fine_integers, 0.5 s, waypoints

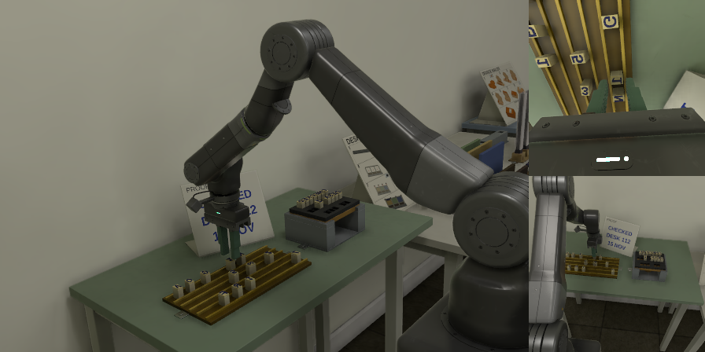R 683 -5 55, 0 0 -100, 100 -1 0, 27. Base. Camera -202 784 609, 66 -69 -30, -73 -68 -6
68318,-513,5548,-22358,-22029,18,2682,0,0,0

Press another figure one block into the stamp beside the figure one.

68284,-570,4646,-22356,-22031,20,2682,0,-2,-1
